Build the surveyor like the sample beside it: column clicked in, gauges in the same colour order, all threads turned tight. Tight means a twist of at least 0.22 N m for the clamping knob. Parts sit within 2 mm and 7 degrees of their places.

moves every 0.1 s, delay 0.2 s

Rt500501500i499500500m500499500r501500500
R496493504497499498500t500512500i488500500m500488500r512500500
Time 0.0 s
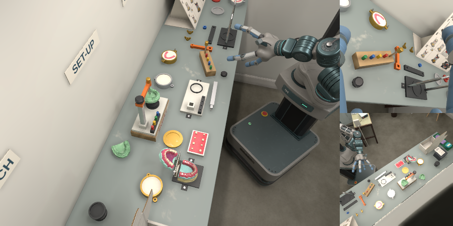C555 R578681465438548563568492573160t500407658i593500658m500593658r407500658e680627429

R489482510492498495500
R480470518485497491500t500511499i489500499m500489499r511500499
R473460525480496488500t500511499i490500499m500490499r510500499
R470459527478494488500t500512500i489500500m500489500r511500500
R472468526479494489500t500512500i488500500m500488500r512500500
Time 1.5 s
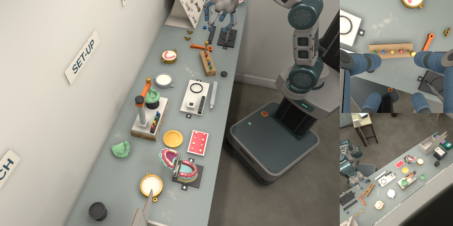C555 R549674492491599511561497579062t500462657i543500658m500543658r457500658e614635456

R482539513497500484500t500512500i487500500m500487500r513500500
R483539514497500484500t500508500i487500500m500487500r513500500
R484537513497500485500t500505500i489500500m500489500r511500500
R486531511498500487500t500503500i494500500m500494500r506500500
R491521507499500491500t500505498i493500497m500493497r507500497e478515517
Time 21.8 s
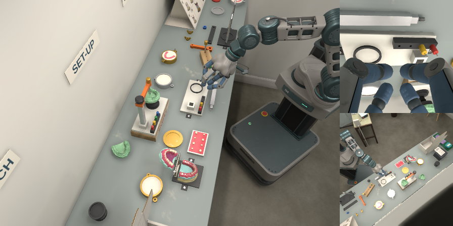C555 R543708444448585492434454440022t500480657i521500658m500521657r480500657e645633435

R518493551512491497500
R516494548508492491500
R514494543503494485500
R510495535500495483500
R508496528499495485500
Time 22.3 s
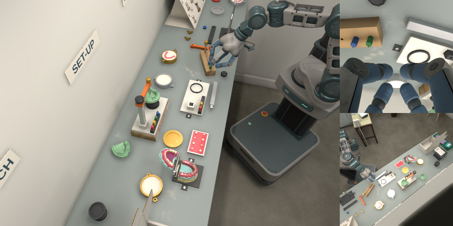C555 R553704472455589499443470423022t500480657i521500658m500521657r480500657e643632442

R505498516499497490500
hold
hold
hold
R495509500
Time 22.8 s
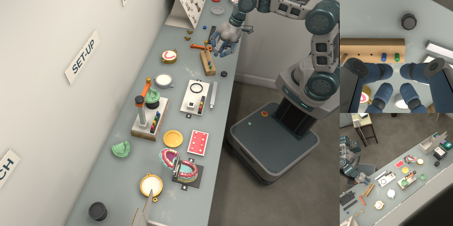C555 R557703481472596496443480420022t500480657i520500658m500521657r480500657e635634447

R491519499
R488527498
R487529497
R489527498
R493523499
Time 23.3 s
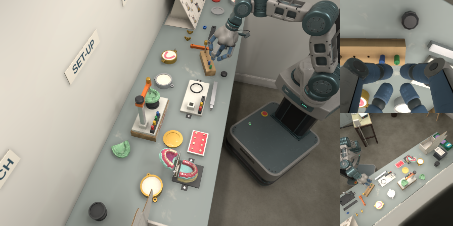C555 R553711481472596496443480420022t500480657i520500658m500521657r480500657e631637448

R497520500
R500517500t500505500i495500500m500496500r505500500
R500510500e501505501
R500504500t500505500i494500500m500496500r505500500
Rt500505500i494500500m500496500r505500500
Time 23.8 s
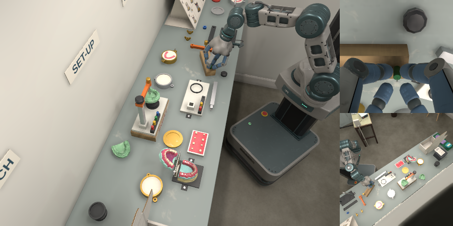C555 R550723480472596496443480420018t500482658i518500658m500519657r482500657e629640450

Rt500505500i494500500m500496500r505500500
Rt500501500i499500500m500496501r501500500
Rt500502499i496500498m500498499r503500498
Rt500506496i490500494m500493495r509500495
Rt500510494i484500491m500487492r515500492
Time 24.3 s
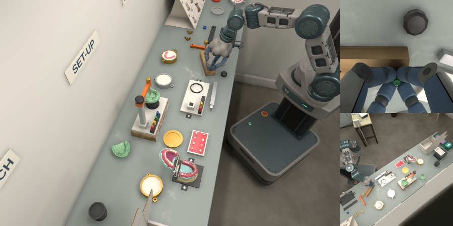C555 R550723480472596496443480420010t500486658i514500659m500515658r485500658e629641450

Rt500511494i483500490m500486492r516500491
Rt500510495i484500491r515500492
R500498500t500507497i488500494m500491496r510500495
R500489500
R500478499
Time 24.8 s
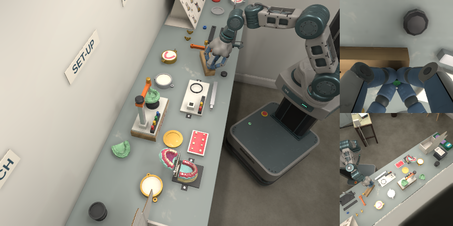C555 R550723480472596496443480420007t500488657i513500658m500514657r487500657e629640450

R500471496
R498470491500501503500
R496479478500505511500
R494491463500508517500
R492497450497510515500
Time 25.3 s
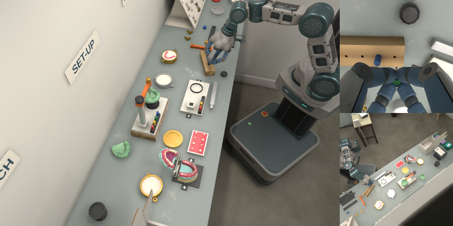C555 R549710476465594497442476422007t500488657i513500658m500514657r487500657e634636445

R489499444492511508500t500508496i486500493m500489494r512500494
R487500442489511502500t500509495i484500492m500487493r514500493
R487500440489511498500t500510495i484500491r515500492
R487499442494511493500m500487493
R487500445499510487500
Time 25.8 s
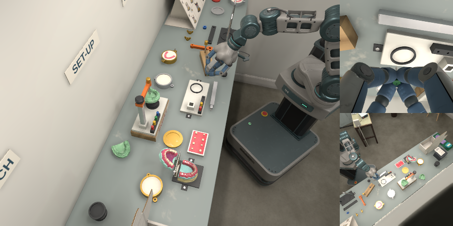C555 R544709450452588495433460437007t500488657i513500658m500514657r487500657e641634435

R488503456504510482500e462517477
R491506468507508480500
R495515480506505486500
R498522490
R500516496t500508496i486500492m500489494r512500494
